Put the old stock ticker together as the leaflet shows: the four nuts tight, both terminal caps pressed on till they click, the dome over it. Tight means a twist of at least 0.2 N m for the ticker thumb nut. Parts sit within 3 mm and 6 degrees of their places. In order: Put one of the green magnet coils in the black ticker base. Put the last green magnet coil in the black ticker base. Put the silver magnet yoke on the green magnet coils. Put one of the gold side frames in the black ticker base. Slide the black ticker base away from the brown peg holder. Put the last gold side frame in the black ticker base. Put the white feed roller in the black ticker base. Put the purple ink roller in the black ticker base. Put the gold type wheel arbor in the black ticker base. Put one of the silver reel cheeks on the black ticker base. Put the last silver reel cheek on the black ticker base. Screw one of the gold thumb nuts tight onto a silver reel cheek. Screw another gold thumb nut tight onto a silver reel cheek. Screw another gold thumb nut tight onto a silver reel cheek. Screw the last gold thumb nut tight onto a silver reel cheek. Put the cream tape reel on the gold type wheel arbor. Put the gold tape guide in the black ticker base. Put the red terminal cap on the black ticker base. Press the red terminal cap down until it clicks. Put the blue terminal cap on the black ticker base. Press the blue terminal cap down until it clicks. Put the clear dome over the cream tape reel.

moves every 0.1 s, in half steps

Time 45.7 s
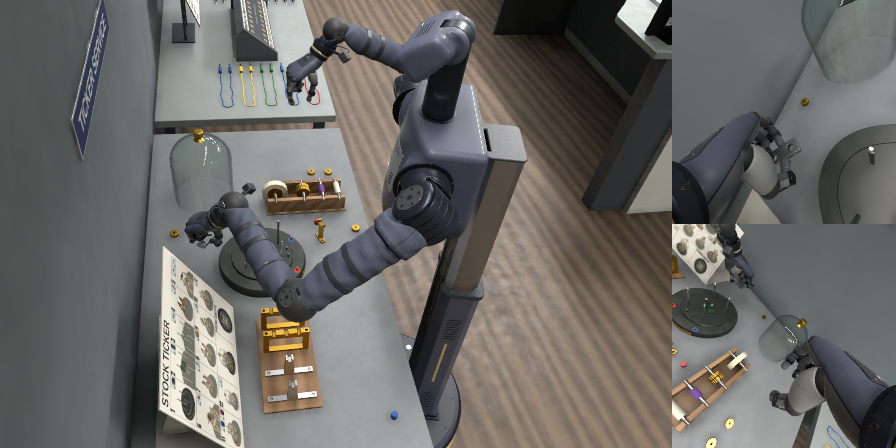C544 R486743633500600500410500456023t515521624i515573625m507544574r490540566l479539559e578725658 L431795534500600500591500459009t517470606i518437608m506455563r490458556l478458551e493752454

L573478520499464498500
L573478520499462498500
L571476521500462500500
L573478520500464500500
L573480520499464498500
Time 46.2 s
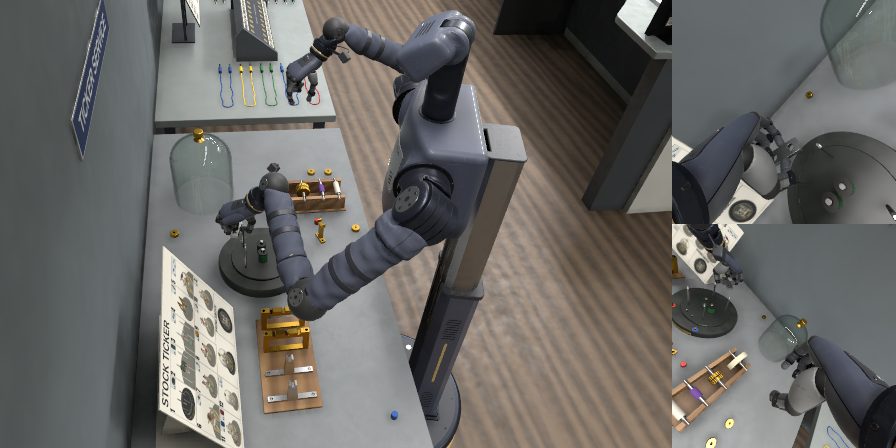C544 R486743633500600500410500456023t515521624i515573625m507544574r490540566l479539559e578725658 L448789538499600501599501490009t517470606i518437608m506455563r490458556l478458551e499760460

L573496520499464498500e519522548
L571520521497464499500
L559548517497470499500
L539572512499482498500
L519574505499492498500
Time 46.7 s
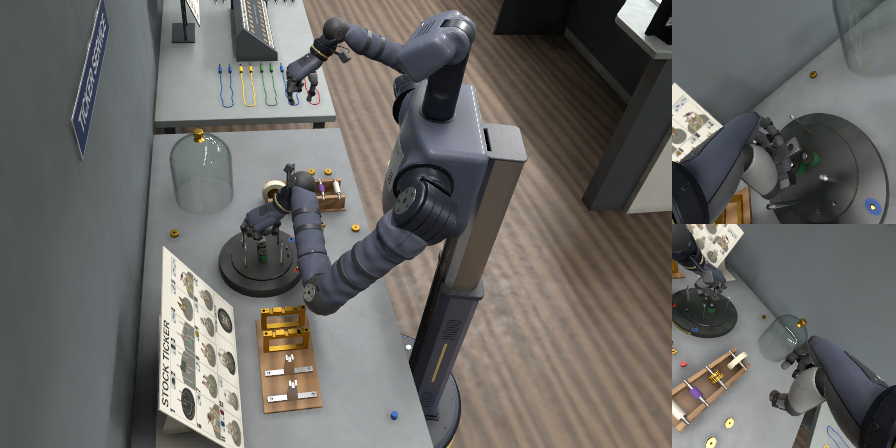C544 R486743634500600500410500456023t515521624i515573625m507544574r490540566l479539559e578725658 L465799543500600500598500519009t517470606i518437608m506455563r490458556l478458551e508767470

L509556501
R499500498 L502532499
L499514498
L500502500
hold
hold
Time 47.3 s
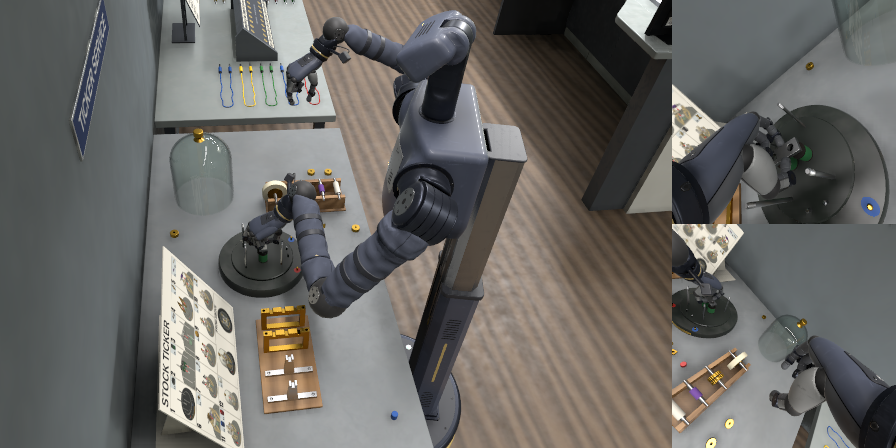C544 R486743633500600500410500456023t515521624i515573625m507544574r490540566l479539559e578725658 L465806543500600499598500519009t517470606i518437608m506455563r490458556l478458551e511769470

L500500500501498502500
L500504500500498506500e499498496
L500508500501500508500
L500508500
L502510499
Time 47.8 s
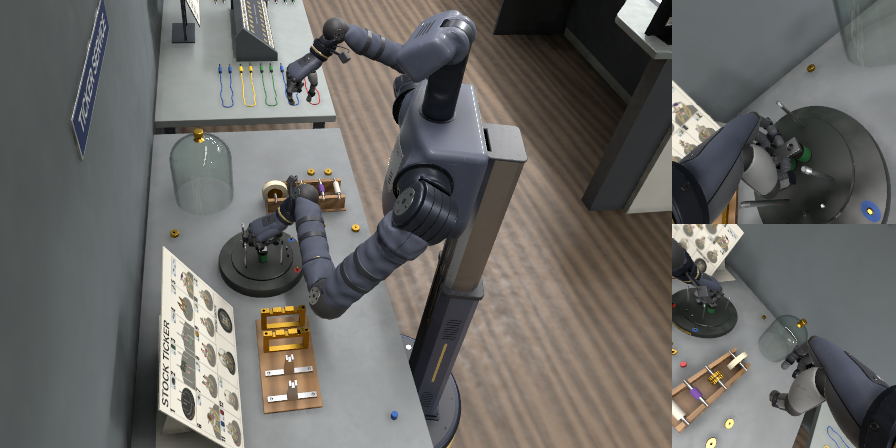C544 R486743633500600500410500456023t515521624i515573625m507544574r490540566l479539559e578725658 L465807543496600500598504520009t517470606i518437608m506455563r490458556l478458551e511769469

L500512500
L500512500
L502508499
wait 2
Li501505497r500499500
Lt500498500i500502499
Lt500501500i500500501r500501500
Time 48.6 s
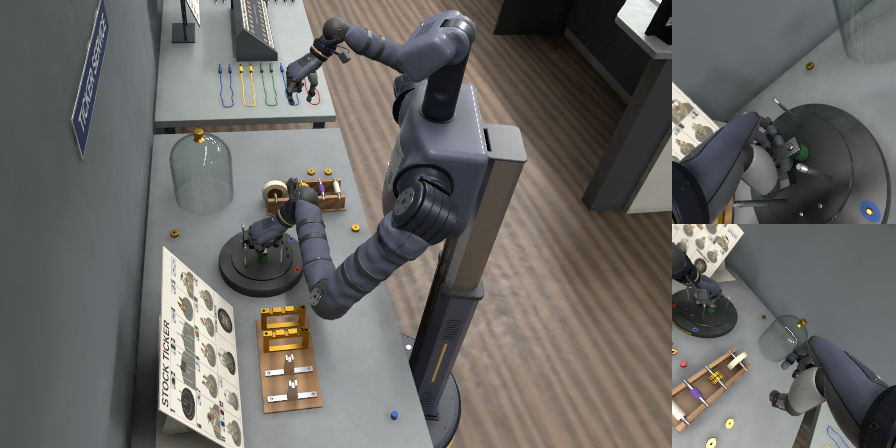C544 R486743633500600500410500456023t515521624i515573625m507544574r490540566l479539559e578725658 L465809543496600500598504520009t517470606i518436608m506455563r490457556l478458551e512769469

Lt500502500i500498500r500501500
Lt500504501i500497500
Lt500505501i500496499
Lt499505500i499495500m500501503r500501502l500501502
Lm500501506r500501503l500501503
